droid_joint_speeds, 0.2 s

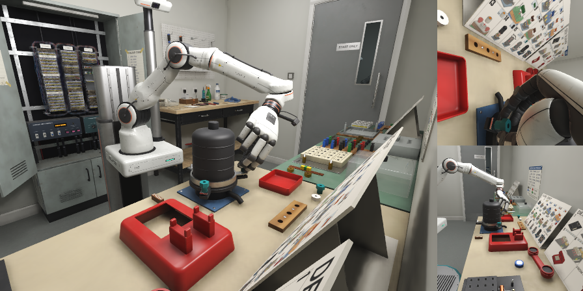R joints -31 40 73 -79 106 37, 636 153 93, -37 -43 -82, 76 -65 0, 21, tips 22 45 177, 34 88 178, 9 87 178, -14 57 93, -30 55 84. Torso joints 465. Base. Camera 1123 -361 361, -74 61 -29, 63 77 1

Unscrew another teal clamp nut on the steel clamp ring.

[0.12, 0.37, -0.65, -0.20, 0.88, -0.23, 0.96, 0.000, 0.000, 0.000, -0.004, 0.005, 0.001, 0.000, 0.000, 0.001, 0.000, 0.000, 0.000, 0.000, 0.000, 0.000, 0.001, 0.000, 0.000, 0.00]
